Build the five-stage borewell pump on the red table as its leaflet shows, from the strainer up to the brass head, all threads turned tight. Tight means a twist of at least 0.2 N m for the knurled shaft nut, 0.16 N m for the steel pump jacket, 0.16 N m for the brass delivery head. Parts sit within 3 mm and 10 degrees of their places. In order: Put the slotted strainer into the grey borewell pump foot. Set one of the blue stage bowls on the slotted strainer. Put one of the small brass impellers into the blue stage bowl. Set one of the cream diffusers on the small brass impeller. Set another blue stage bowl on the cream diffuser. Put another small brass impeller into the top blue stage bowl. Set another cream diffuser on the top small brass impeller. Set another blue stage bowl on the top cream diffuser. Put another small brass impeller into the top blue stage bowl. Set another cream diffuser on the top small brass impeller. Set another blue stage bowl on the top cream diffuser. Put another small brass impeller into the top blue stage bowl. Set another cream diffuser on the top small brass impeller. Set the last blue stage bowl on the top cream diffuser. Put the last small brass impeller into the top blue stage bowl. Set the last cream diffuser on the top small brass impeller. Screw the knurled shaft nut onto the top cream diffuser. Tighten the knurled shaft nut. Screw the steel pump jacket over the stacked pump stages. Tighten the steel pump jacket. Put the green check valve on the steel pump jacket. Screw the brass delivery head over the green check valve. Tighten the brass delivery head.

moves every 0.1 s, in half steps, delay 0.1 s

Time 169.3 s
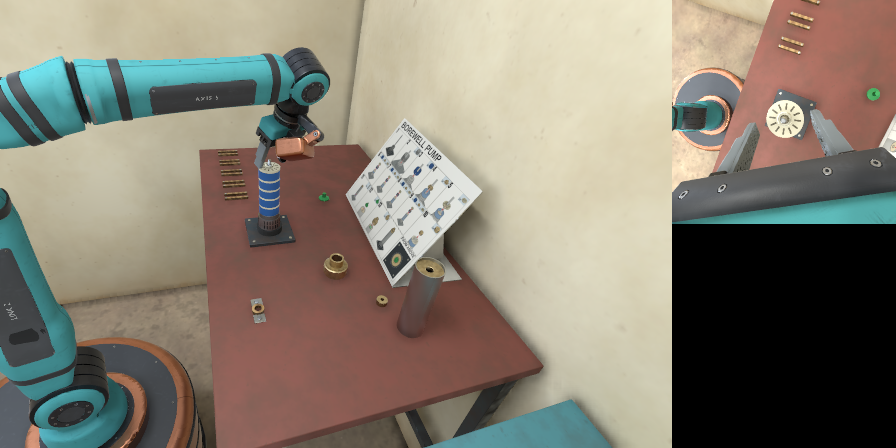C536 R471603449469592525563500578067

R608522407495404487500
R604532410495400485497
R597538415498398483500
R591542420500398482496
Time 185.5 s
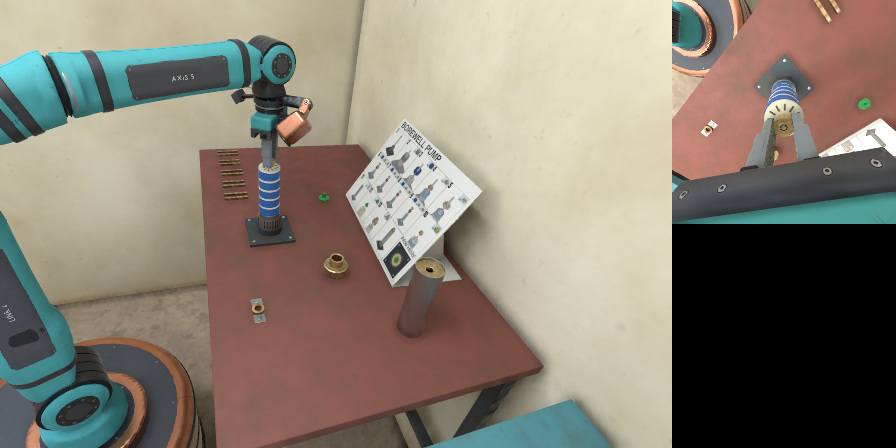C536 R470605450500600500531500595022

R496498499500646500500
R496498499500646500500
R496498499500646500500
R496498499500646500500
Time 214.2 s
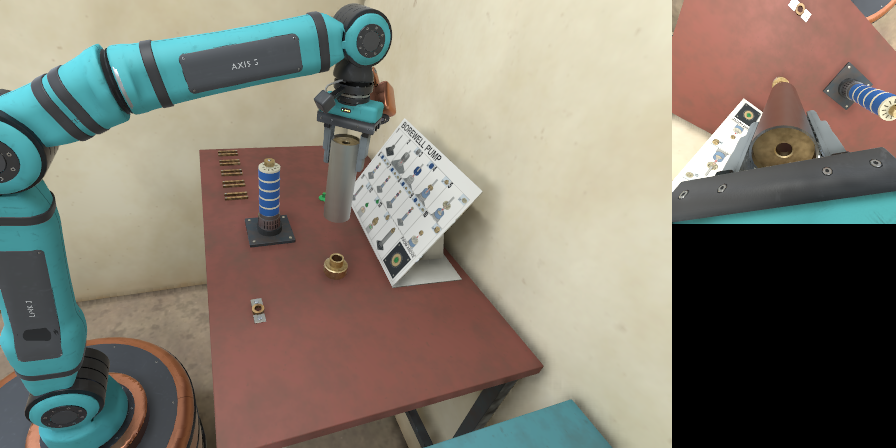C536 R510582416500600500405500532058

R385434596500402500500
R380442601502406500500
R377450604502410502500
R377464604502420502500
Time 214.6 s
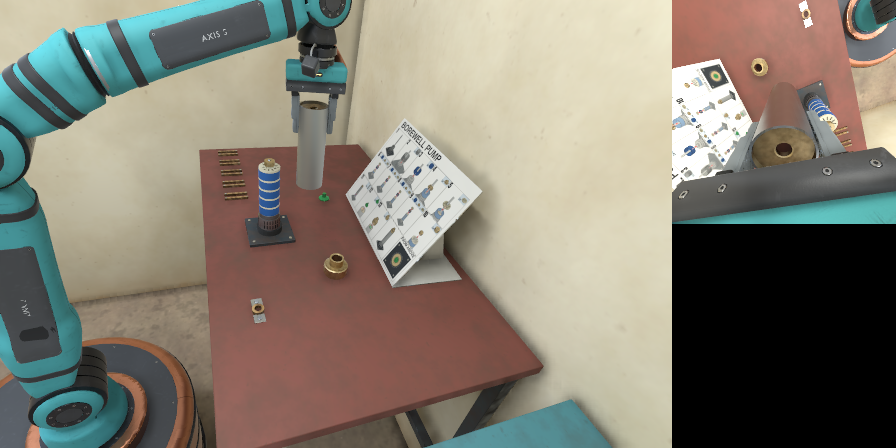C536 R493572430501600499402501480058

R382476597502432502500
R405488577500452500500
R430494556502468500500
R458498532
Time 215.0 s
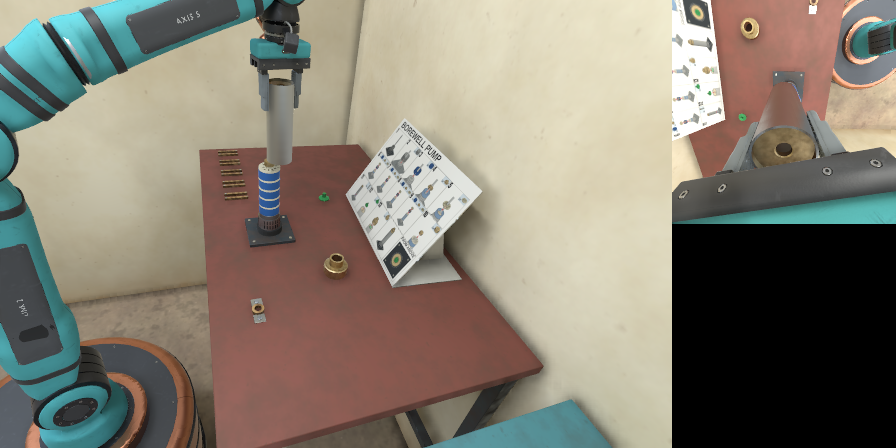C536 R475568446500600499417500444058

hold
hold
R496496499500498500500
hold
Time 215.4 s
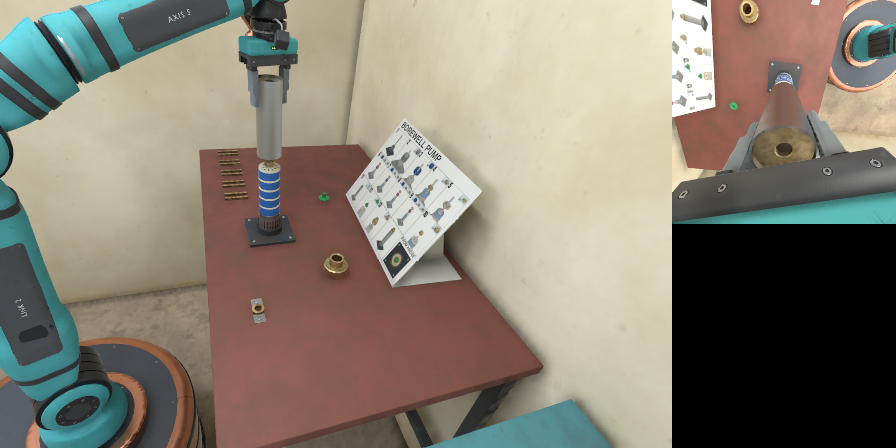C536 R470569450500600500421500439058

hold
R498506500
R498518500
R498530500
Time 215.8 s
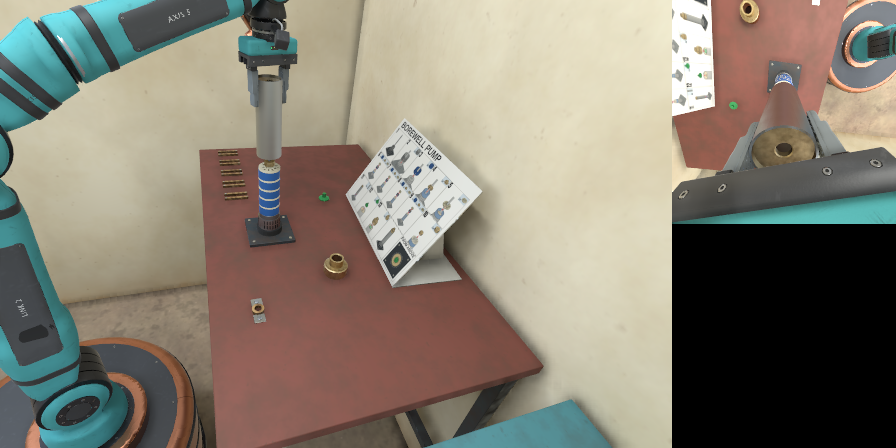C536 R470569450500600500422500438058

R498534498
R498532498
R498526498
R497520497
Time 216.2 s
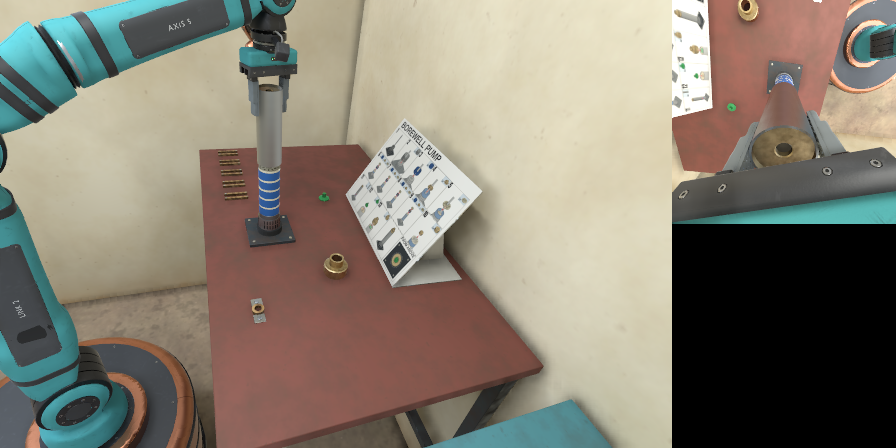C536 R470574450500600500422500438058

R497516497
hold
R497504497
hold
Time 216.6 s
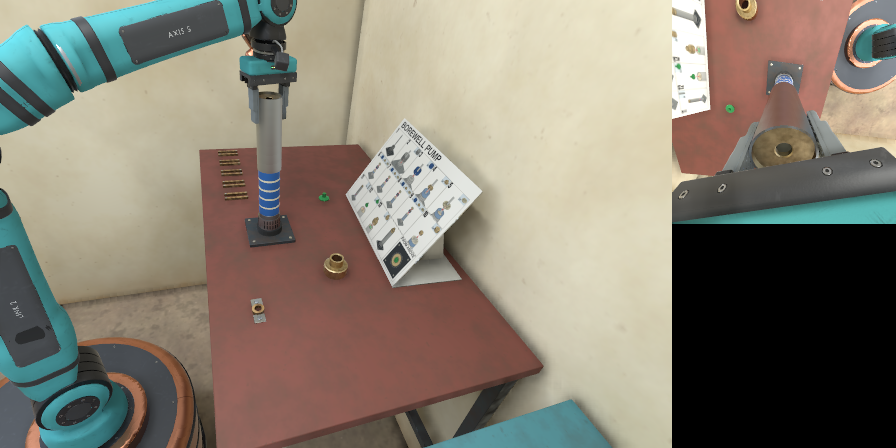C536 R470578450500600500422500438058

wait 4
R499494496
hold
hold
R497508495
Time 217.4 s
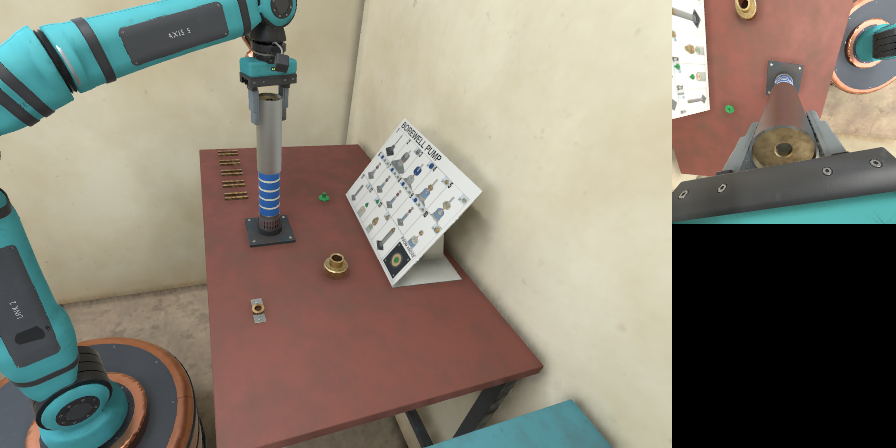C536 R470578450500600500422500438058

R497526497
R497548497
R498564498498500502500
R498576498
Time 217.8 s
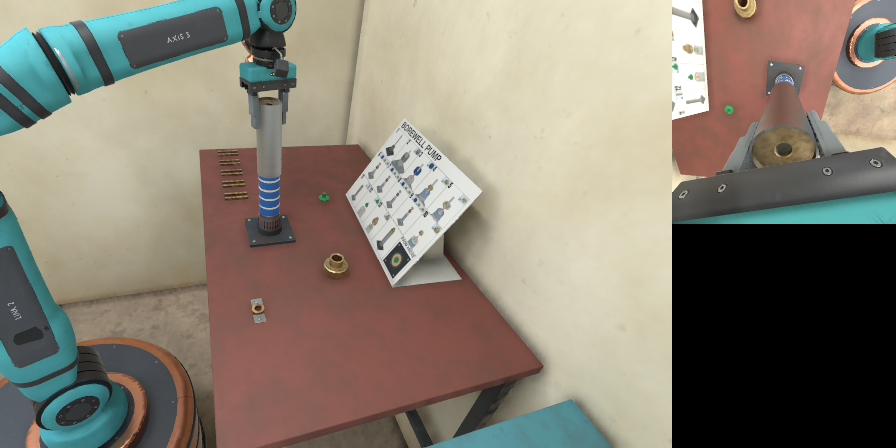C536 R470582450500600501422501438058

R499580496
R497582495
R497580495500500500500
R497574495
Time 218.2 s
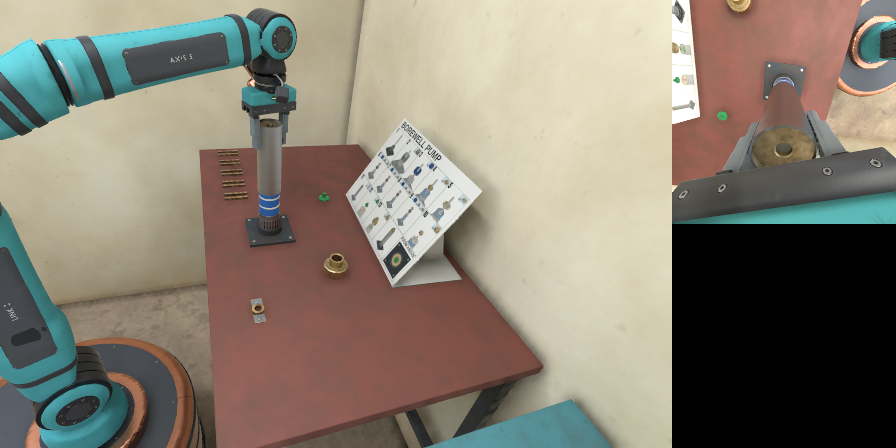C536 R470595450500600500422500438058

R497566497
R497552497
R497536497
R497524497
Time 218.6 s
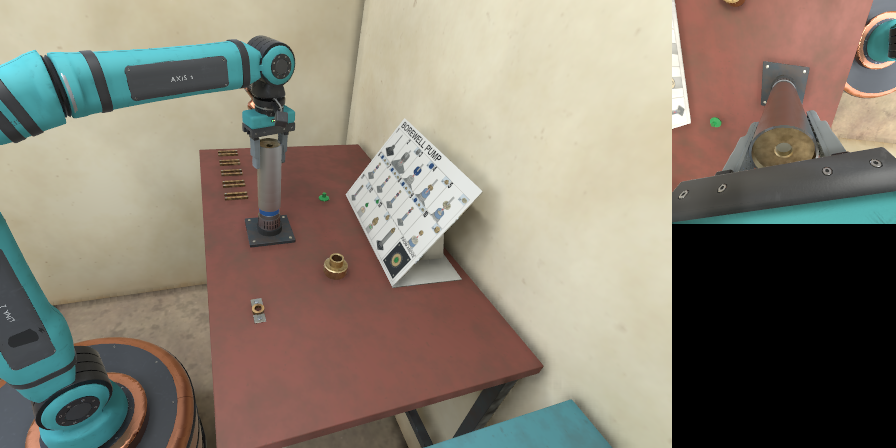C536 R470606450500600500422500438058

R497516495
R497510495
hold
hold
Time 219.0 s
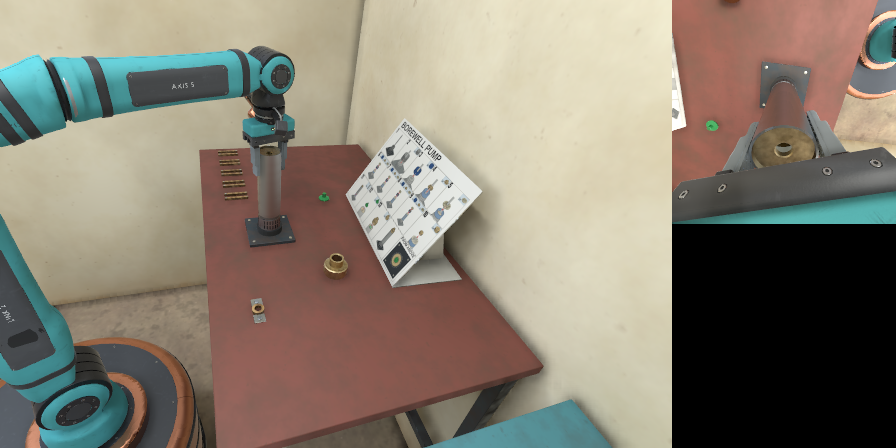C536 R470610450500600500422500438058

hold
R495496497500544500500
R495496497500590500500
R495496497500628500500
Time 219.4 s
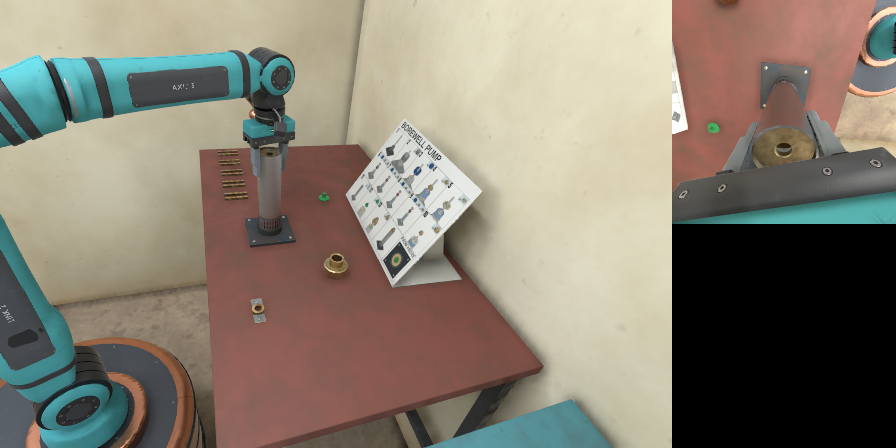C536 R470611450500600500417500445057

R495496497500644500500
R495496497500648500500
R495496495500648500500
R497496495500648500500
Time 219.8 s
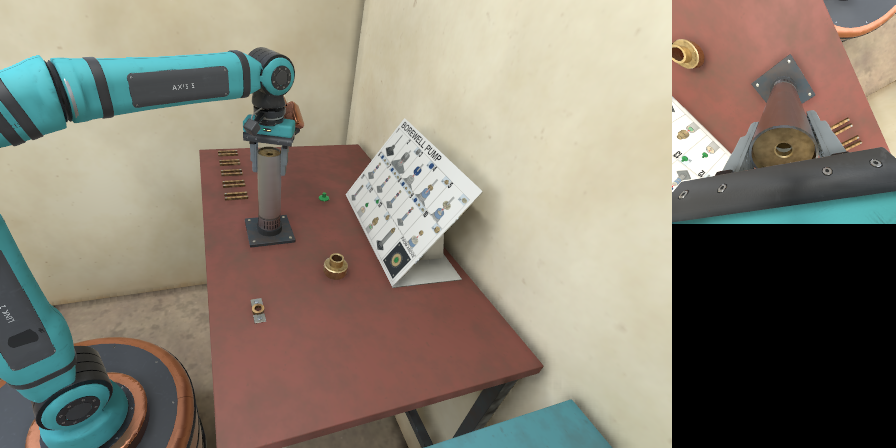C536 R470611450500600500401500517057

R497496495500650500500
R497496495500650500500
R495496495500650500500
R495496495500650500500
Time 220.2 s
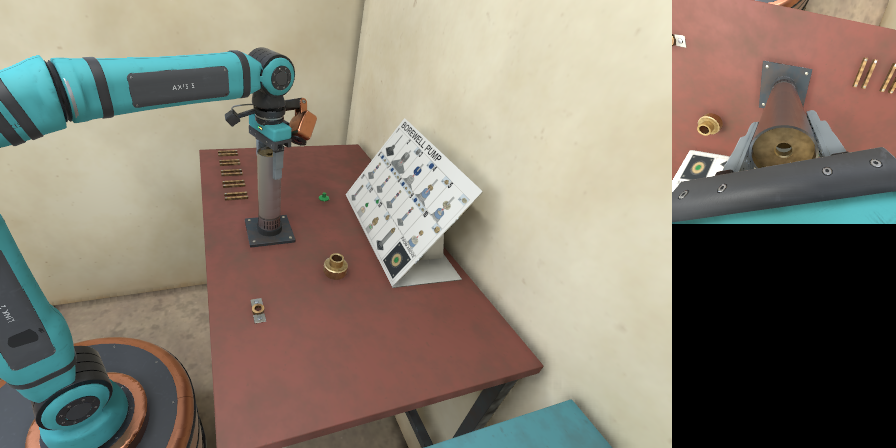C536 R470611450500600500443500582057

R495496495500650500500
R495496495500650500500
R495496495500648500500
R495496495500648500500
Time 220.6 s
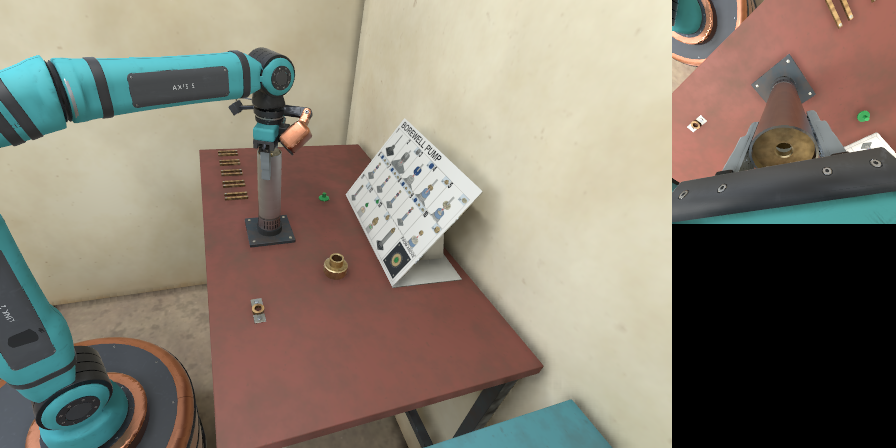C536 R470611450500600500520500598057

R495496495500650500500
R495496495500650500500
R495496495500650500500
R495496495500650500500
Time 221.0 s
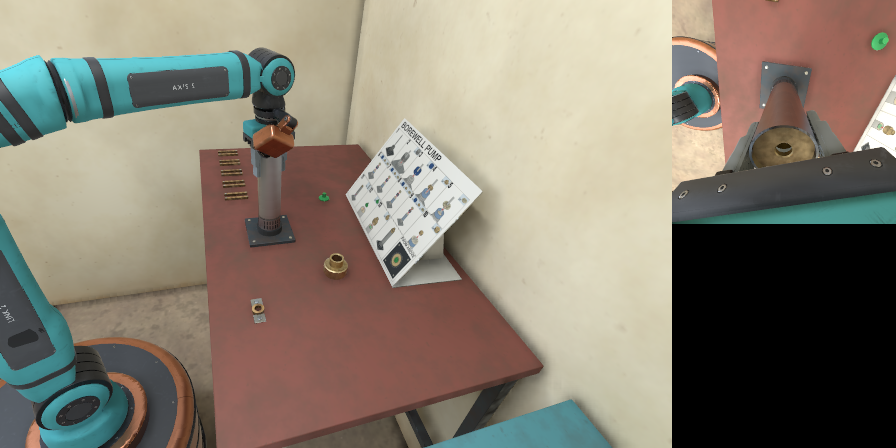C536 R470611450500600500584500554057

R495496495500650500500
R495496495500650500500
R495496495500642500500
R495496495498604500500
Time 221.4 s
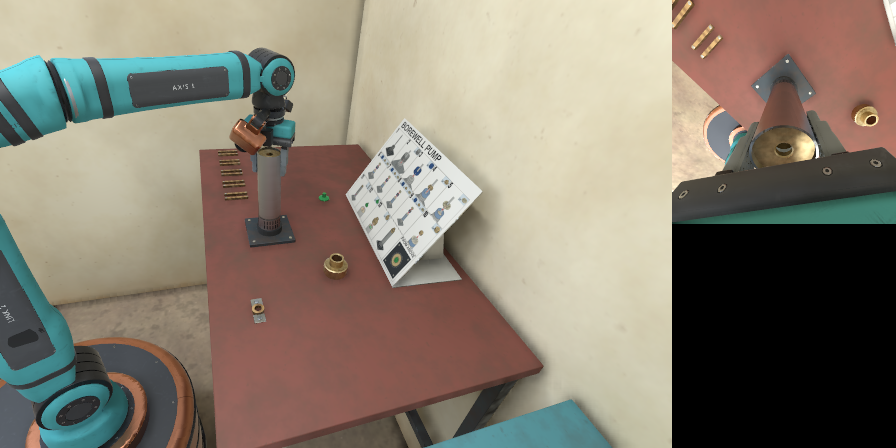C536 R470611450500600500597500478057

R495496495498562500500
hold
hold
hold
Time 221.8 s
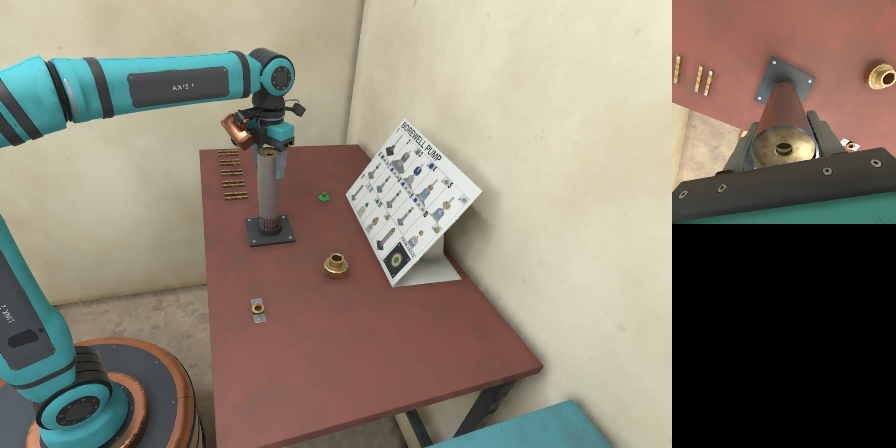C536 R470611450500600500584500445057

hold
R498494498500500500500
hold
hold
hold
R498496498
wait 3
R498496498500500500510
R498498498
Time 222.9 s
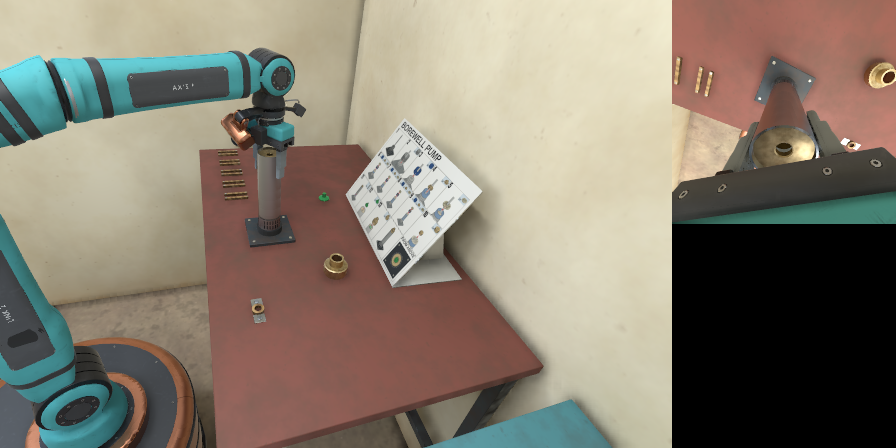C536 R470611450500600500583500445057

hold
hold
hold
R497498497500472500500
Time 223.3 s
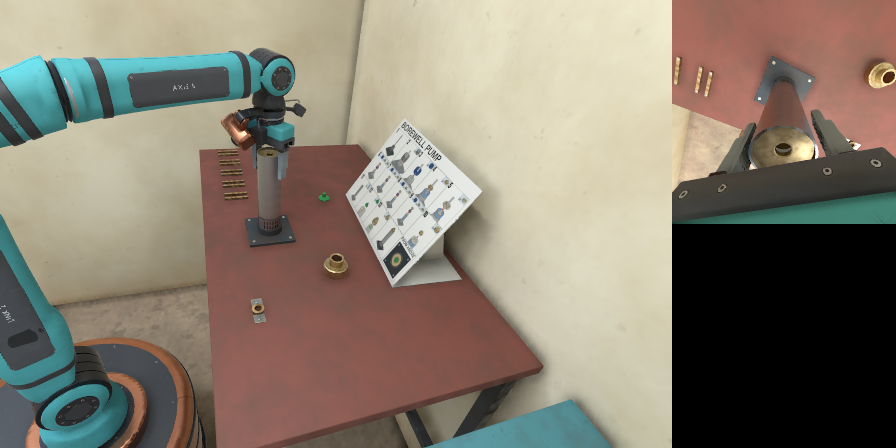C536 R470611450500600500583500445067

R495498497500428500500
R495498495500386500500
R495496495500362500500
R497496497500354500500
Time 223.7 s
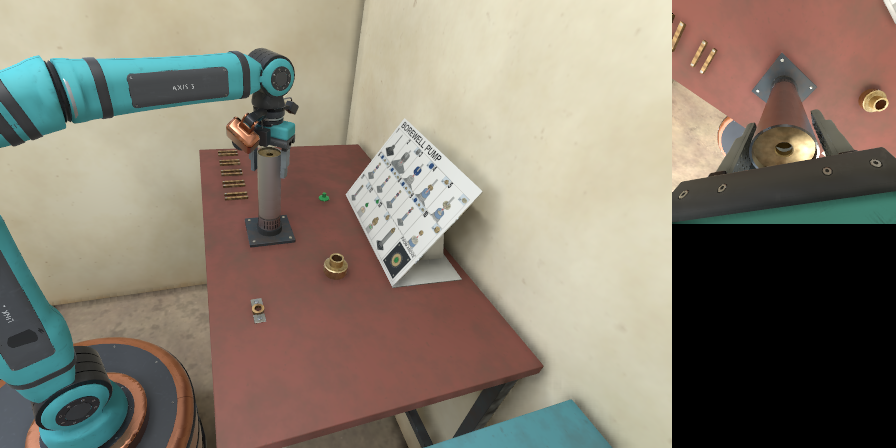C536 R470611449500600500598500479067

R498496498500352498500
R498498500500350498500
R498498498500350498500
R497498497500350500500
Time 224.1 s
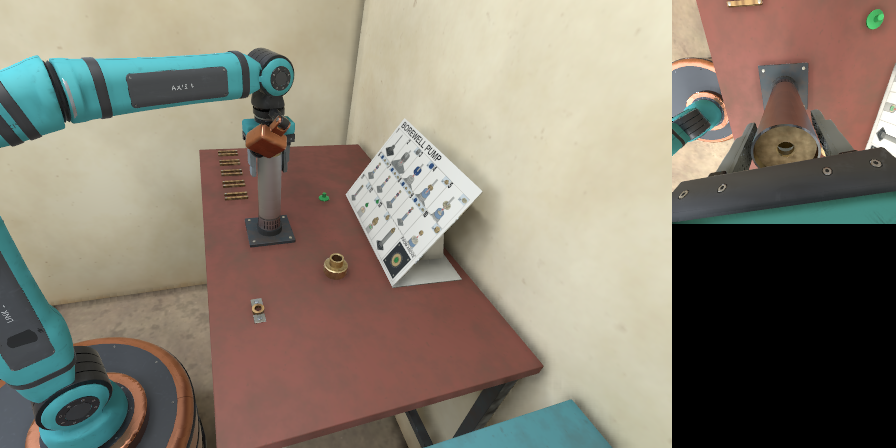C536 R470611449500600500583500555067

R498498498500350500500
R498498498500350500500
R498498498500350500500
R497496497500350500500
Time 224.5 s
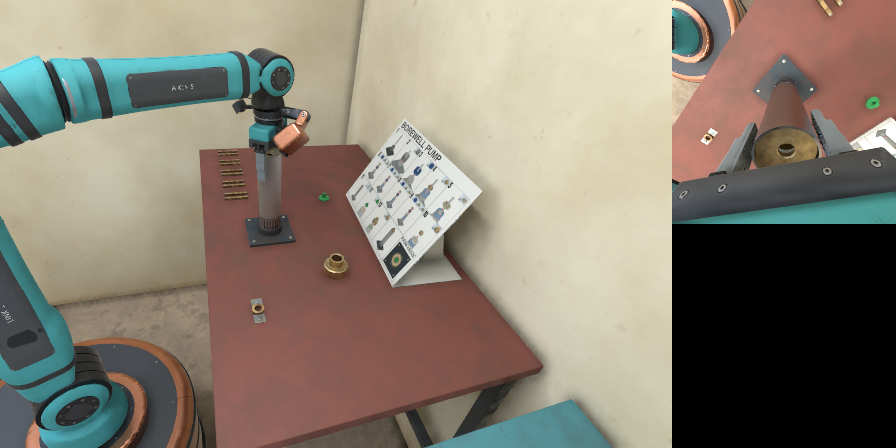C536 R470611449500600500517500598067

R497496497500350500500
R498496500500350500500
R498498500502350500500
R498498500502350500500
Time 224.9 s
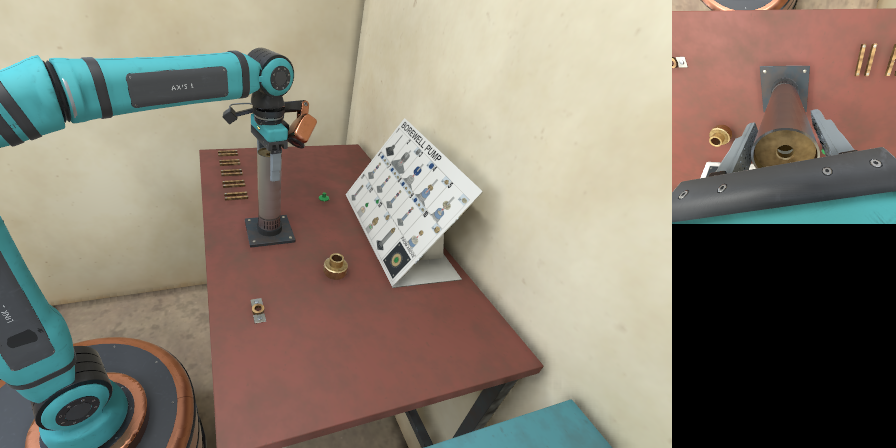C536 R470611449500600499441500581067

R498498498502350500500
R498498498500350500500
R498498498500350500500
R498498498500350500500
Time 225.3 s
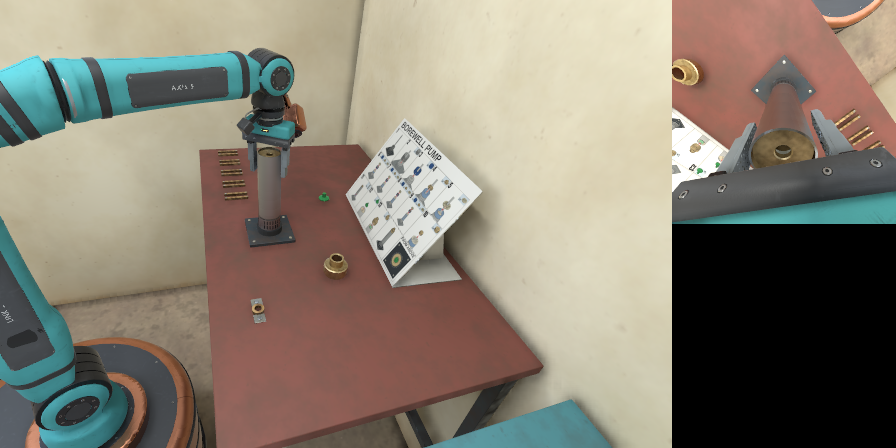C536 R470611449500600500401500513067

R498498498500350500500
R497496497500350500500
R497496497500350500500
R498496498500350500500
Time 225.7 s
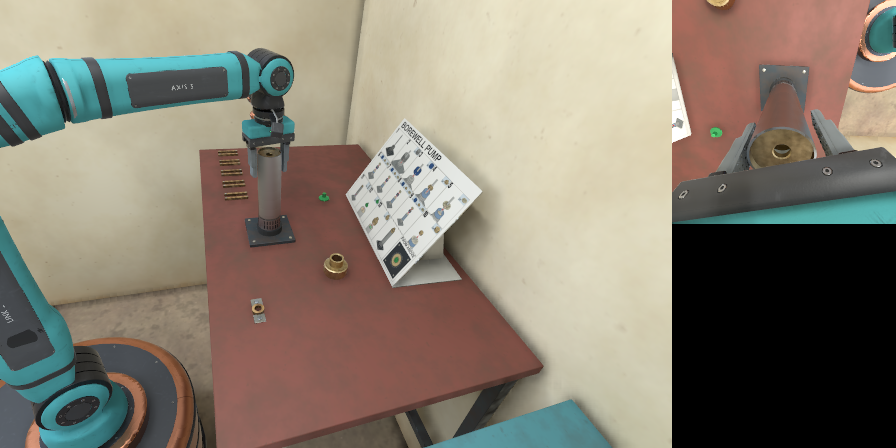C536 R470611449500600500422500437067

R498498498500370500500
R498498498500412500500
R498498498500454500483
hold
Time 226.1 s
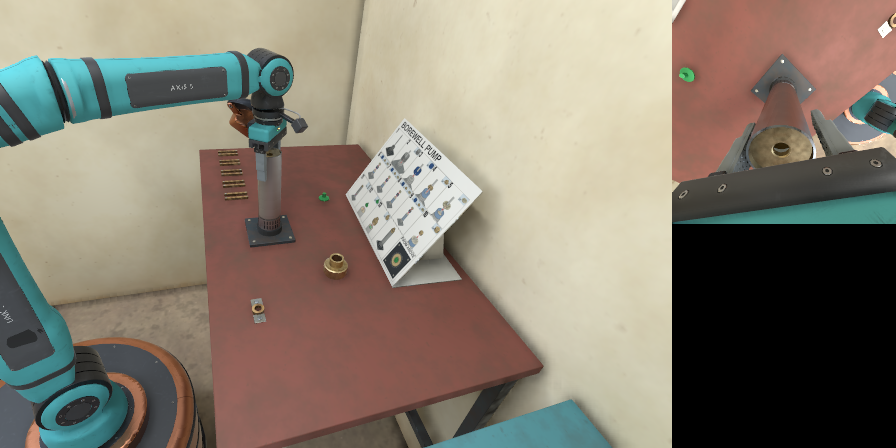C536 R470611449500600500473500404067

hold
hold
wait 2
R497498495500544500504
R497498495500588500500
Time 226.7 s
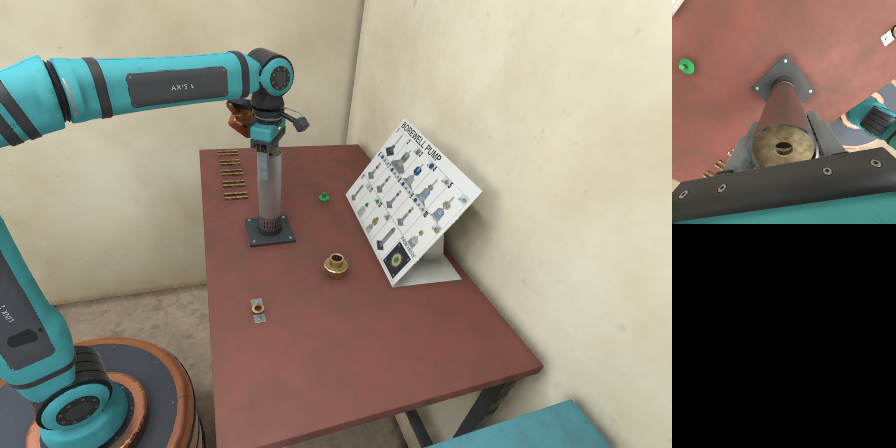C536 R470611450500600500481500402057

R497498495500628500500
R497498493500642500500
R497498493500646500500
R497498493500648500500
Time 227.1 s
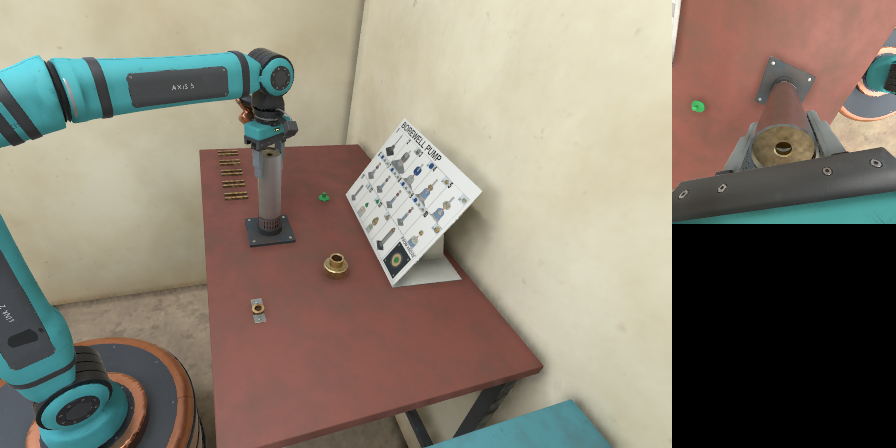C536 R470611450500600500434500425057

R495498493500648500500
R495498493500648500500
R495498493500648500500
R495498493500648500500
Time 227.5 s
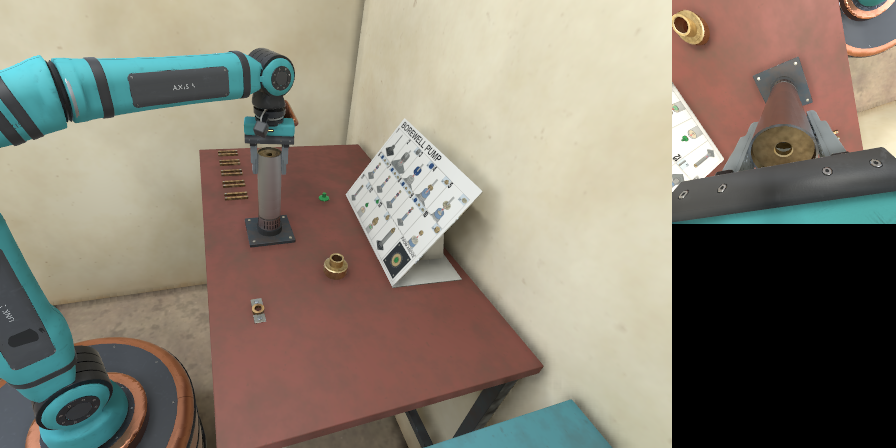C536 R470611450500600500400500493057

R495498493500648500500
R493498492500648500500
R493498492500648500500
R493498492500648500500
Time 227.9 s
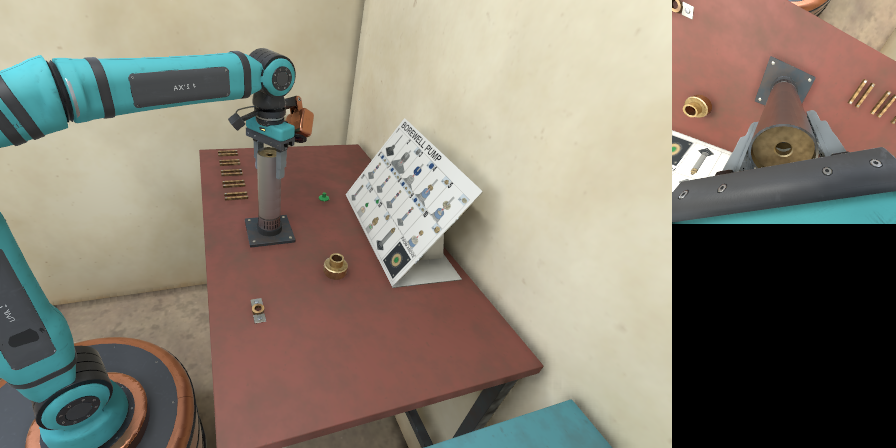C536 R470611450500600500424500566057

R493498492500648500500
R495498495500648498500
R495498495500648500500
R495498495500648500500
